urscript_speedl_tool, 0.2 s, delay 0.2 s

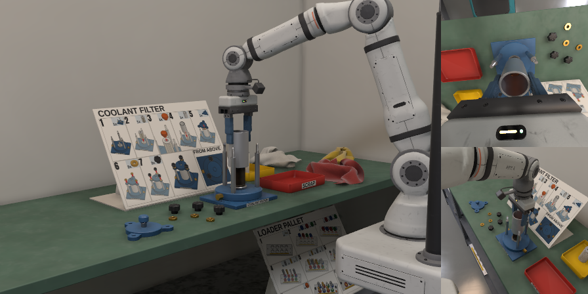R 49 224 1552, 0 100 -1, -73 0 -68, 58. Camera 401, 0 16 99, 100 1 0

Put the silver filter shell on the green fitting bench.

speedl(in_tool([-0.009, 0.066, -0.164, 0.00, 0.00, 0.00]), a=5)
rq_move(143)
